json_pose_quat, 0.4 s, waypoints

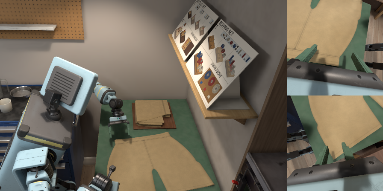R 391 -260 94, 22 45 -86, 94 -33 7, 42. L 475 150 89, 5 -66 -75, -100 -5 -2, 110. Base. Camera 365 -1084 1241, 17 81 -56, 98 -18 4
{"right": {"position": [0.391, -0.260, 0.094], "rotation": [0.121, -0.781, -0.568, -0.230], "gripper": 0.042}, "left": {"position": [0.475, 0.150, 0.089], "rotation": [0.239, 0.676, -0.645, 0.265], "gripper": 0.110}, "base": [0.000, 0.000, 0.000]}

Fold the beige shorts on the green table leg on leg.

{"right": {"position": [0.388, -0.264, 0.082], "rotation": [0.131, -0.832, -0.481, -0.245]}}
